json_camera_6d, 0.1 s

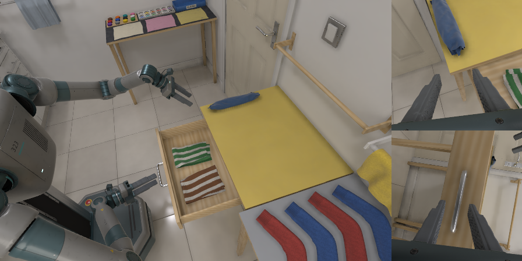R -205 241 1063, 81 -36 46, 7 -72 -69, 44. L -35 -168 1170, 73 39 56, 8 77 -63, 60. Base. Camera 1641, -9 -63 -77
{"right": {"position": [-0.205, 0.241, 1.063], "rotation": [-0.575, -0.598, 0.558, 0.073, -0.717, -0.693], "gripper": 0.044}, "left": {"position": [-0.035, -0.168, 1.170], "rotation": [0.677, -0.510, -0.530, 0.083, 0.769, -0.634], "gripper": 0.060}, "base": [0.000, 0.000, 0.000]}

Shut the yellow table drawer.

{"right": {"position": [-0.188, 0.231, 1.072], "rotation": [-0.525, -0.627, 0.576, 0.081, -0.710, -0.700], "gripper": 0.044}, "left": {"position": [-0.035, -0.168, 1.170], "rotation": [0.677, -0.510, -0.530, 0.083, 0.769, -0.634], "gripper": 0.060}, "base": [0.000, 0.000, 0.000]}
